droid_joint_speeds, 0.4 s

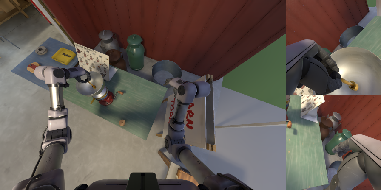R joints 15 -8 123 10 -105 -25, 480 -189 394, 0 0 -100, 87 50 0, 96, tips 15 -12 123, 26 105 124, 5 106 125, -16 106 122, -40 102 103. L joints 26 33 94 55 -87 -33, 562 399 391, 2 2 -100, -77 64 0, 13, tips 15 -30 124, 21 -58 125, 5 -59 125, -12 -43 55, -28 -40 50. Torso joints 619. Base. Head 0 69. Camera 216 0 987, 36 0 -93, 0 -100 0

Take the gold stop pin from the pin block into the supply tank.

[0.00, 0.00, 0.01, 0.00, 0.00, 0.00, 0.00, 0.000, 0.000, 0.000, 0.000, 0.000, 0.000, 0.000, 0.000, 0.000, 0.000, 0.000, 0.000, 0.000, 0.000, 0.000, -0.05, -0.03, -0.05, -0.02, 0.08, -0.06, 1.00, 0.000, 0.000, 0.000, 0.000, 0.000, 0.000, 0.000, 0.000, 0.000, 0.000, 0.000, 0.000, 0.000, 0.000, 0.000, 0.000, 0.000, 0.000, 0.000, 0.00, 0.00]
